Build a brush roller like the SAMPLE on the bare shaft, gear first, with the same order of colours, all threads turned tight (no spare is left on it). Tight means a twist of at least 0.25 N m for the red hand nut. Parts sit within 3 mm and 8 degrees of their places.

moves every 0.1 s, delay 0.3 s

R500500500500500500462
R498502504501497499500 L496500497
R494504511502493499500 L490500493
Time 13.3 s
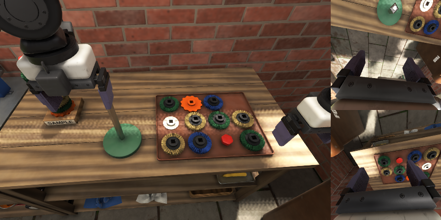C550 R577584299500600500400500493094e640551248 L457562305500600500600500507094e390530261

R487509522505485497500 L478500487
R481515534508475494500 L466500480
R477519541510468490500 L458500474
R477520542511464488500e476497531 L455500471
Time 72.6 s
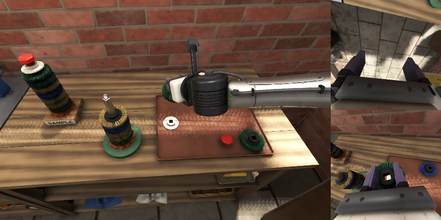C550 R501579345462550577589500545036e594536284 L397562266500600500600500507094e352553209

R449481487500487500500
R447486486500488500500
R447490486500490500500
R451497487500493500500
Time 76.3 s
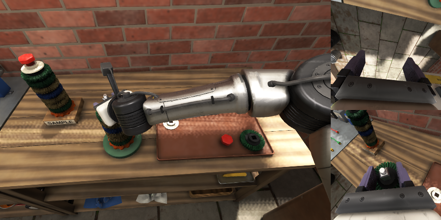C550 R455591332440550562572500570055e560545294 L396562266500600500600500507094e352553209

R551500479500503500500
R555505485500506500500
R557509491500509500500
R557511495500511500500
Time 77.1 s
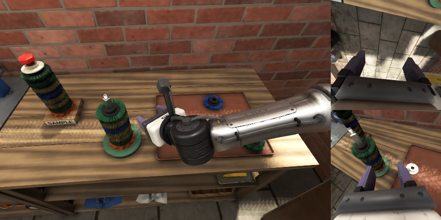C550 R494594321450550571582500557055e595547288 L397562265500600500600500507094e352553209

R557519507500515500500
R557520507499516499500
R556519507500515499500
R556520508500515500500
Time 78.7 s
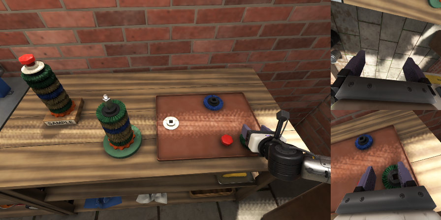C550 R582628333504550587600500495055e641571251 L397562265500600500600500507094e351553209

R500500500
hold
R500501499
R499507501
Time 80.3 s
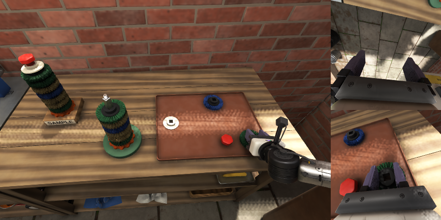C550 R584636334505550587600500494036e640575252 L397562266500600500600500507094e352553209

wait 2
R499491500
R496481500
R488467501
R479457501500499500500
R468454501500497500500
R462456501500494500500
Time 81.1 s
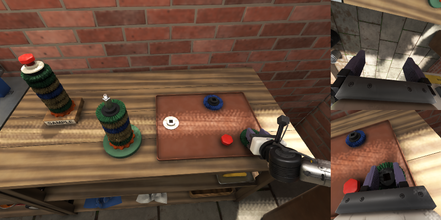C550 R583631333505550587600500494036e641572251 L397562265500600500600500507094e352553209

R456460501500492500500e484478521
R454462501500490500500
R452465501500489500500
R450467501500488500500
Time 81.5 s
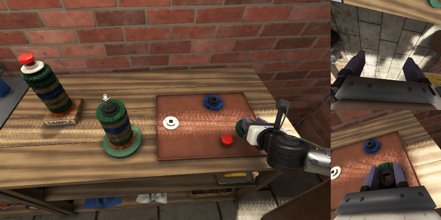C550 R569612334500550587600500500036e637564257 L397562266500600500600500507094e352553209

R449468500500487500500
R448470500500486500500e476475520
R447472500500485500500
R446473500500485500500
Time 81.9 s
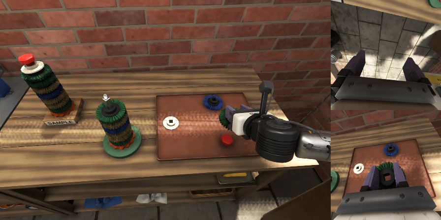C550 R549598334486550585599500516036e628556266 L397562265500600500600500507094e352553209

R446474500500485500500
R445475499500485501500
R445476499500486501500
R444479499500486500500
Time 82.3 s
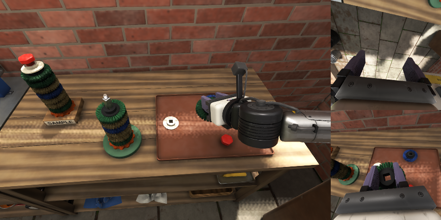C550 R526586334469550581593500536036e616546275 L397562265500600500600500507094e352553209

R443480499501486500500
R444481499501487500500e460484514
R443482499500488500500e458483512
R443485499500488500500e456486511
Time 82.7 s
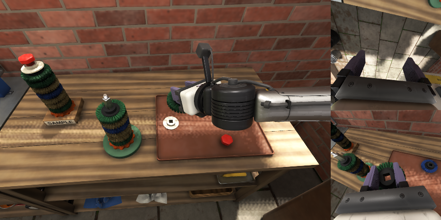C550 R503577333453550572584500555036e601539282 L397562265500600500600500507094e352553209

R443488499500489501500
R443492500500491501500
R445497500500494500500
R451503500
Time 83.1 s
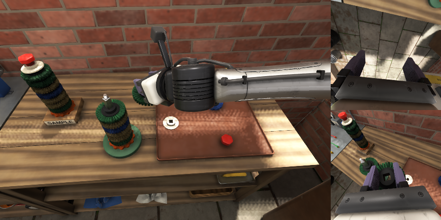C550 R479570333441550563573500569036e583533286 L397562266500600500600500507094e352553209

R466506499
R480508500
R492505501
hold
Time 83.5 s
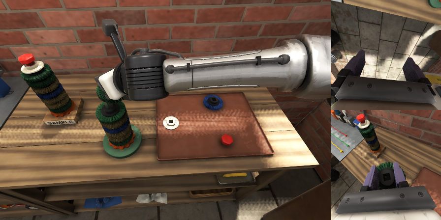C550 R457569332436550558568500574036e565534290 L396561265500600500600500507094e352553209

R501500500
hold
hold
R500503501
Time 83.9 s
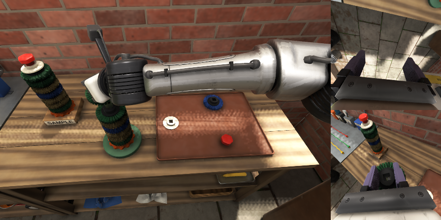C550 R454571332436550559568500574036e562535290 L397561266500600500600500507094e352553209

R500507501
R500510501
R500510500
R501510500
R500510500
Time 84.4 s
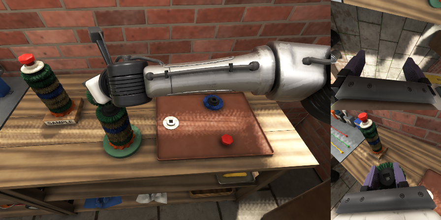C550 R454573333436550559568500573036e562536291 L397561266500600500600500507094e352553209

R500512500
R500515499
R501516500
R501516500
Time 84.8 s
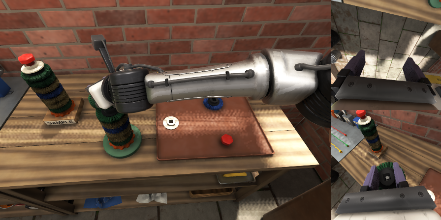C550 R454577333436550559568500573036e562539292 L397561266500600500600500507094e352553209

R500513500
R500507500500499500513
R500503500
R501501500500500500500
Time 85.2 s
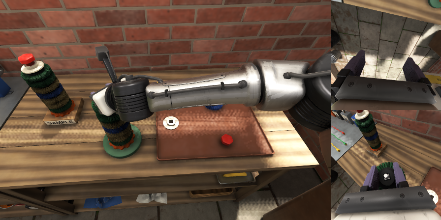C550 R454584333436550559568500573036e562544294 L397561265500600500600500507094e352553209

hold
hold
hold
hold
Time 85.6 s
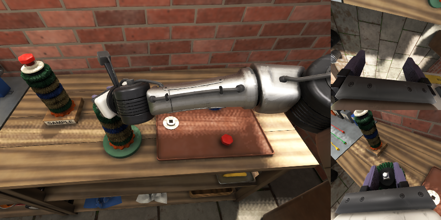C550 R454585333436550559568500574046e563545294 L397561266500600500600500507094e352553209

hold
R504498495500500500507
R511495489
R524495482500501500500
R536498480499502499500
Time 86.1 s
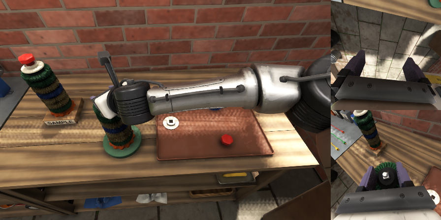C550 R454585332436550558568500574049e563544294 L397561266500600500600500507094e352553209

R544507487498504499500
R547518498497506498500
R544529510497508497500
R538533518497508497500
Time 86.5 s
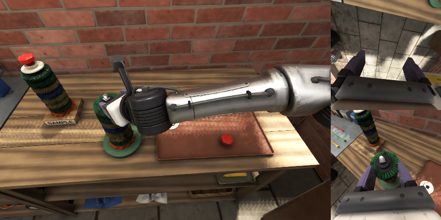C550 R468584325438551560570500572056e576543292 L397561265500600500600500507094e352553209

R534537523496509497500
R530537526496509497500
R528539528496509497500
R526539529496509497500
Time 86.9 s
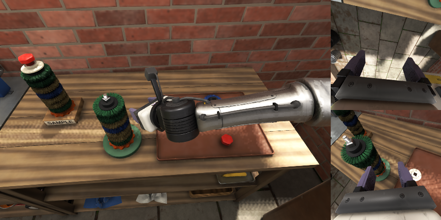C550 R484597332447556564578501563056e587550291 L397561265500600500600500507094e352553209

R524540530496509497500
R521539530497508497500
R518537528498506498500
R515532525
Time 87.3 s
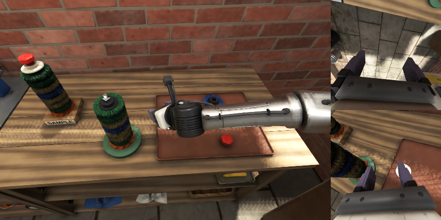C550 R495614344459562567585501552056e589558292 L397561265500600500600500507094e352553209

R511524518
R506515511500501500500
R502507505
hold
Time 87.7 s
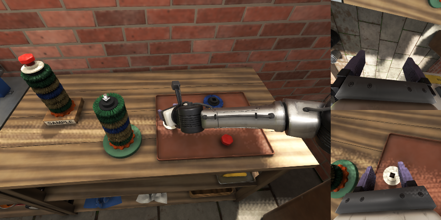C550 R502627354463564567588500548056e588567293 L397561265500600500600500507094e352553209

hold
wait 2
R500509499
R500518499
R501523499
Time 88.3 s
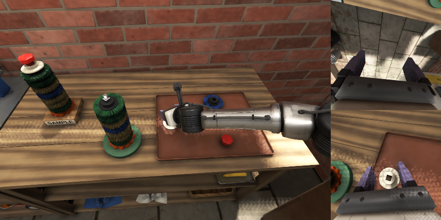C550 R502629355464564568588500547056e588568293 L397561265500600500600500507094e352553209

R500521499500500500460
R500515500500500500460
R500507500500500500460
hold
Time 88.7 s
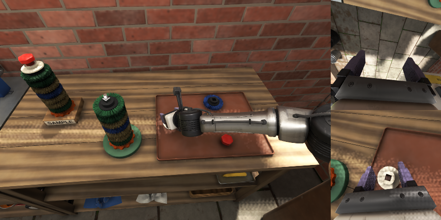C550 R503636355464564568588500547056e587574294 L397561265500600500600500507094e352553209

R500500500500500500460
R500500500500500500461
hold
hold
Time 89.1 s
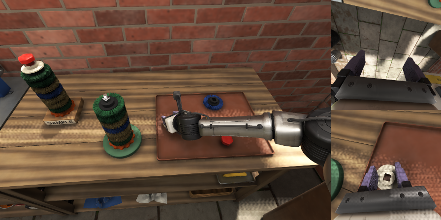C550 R503639355464564568588500547037e587575294 L397561266500600500600500507094e352553209

hold
R500492500
R499483500
R497468499500501500500
R494456497500502500500
R491449496500506500500e492462500
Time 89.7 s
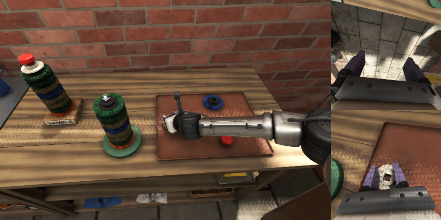C550 R502637355464564568588500547036e588573294 L397561265500600500600500507094e352553209

R488448494500510499500e487463500
R485449492500513499500e482465500
R483450491500514500500
R480451490500515500500
